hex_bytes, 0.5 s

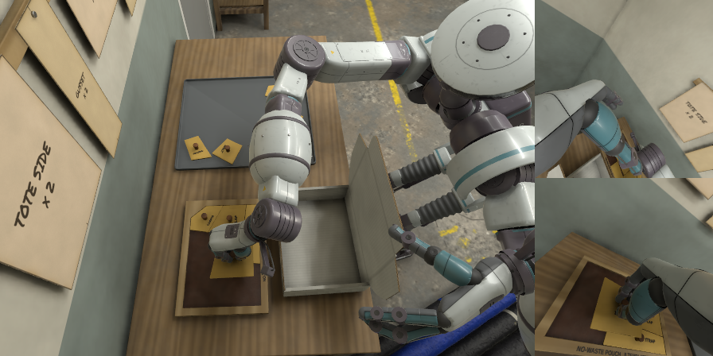R -102 879 264, 2 100 -2, -98 2 18, 5, tips 21 42 153, 34 66 155, 9 69 154. L 184 549 133, -83 34 45, 43 -15 89, 119, tips 21 13 152, 30 -130 154, 6 -130 154. Base. Camera 1834, -1 87 49, 100 1 0

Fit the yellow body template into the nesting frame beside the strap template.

A80701A1D80D80680DFFF800800800800800800800800800800800800800800800000800800800800800800800800800800800800
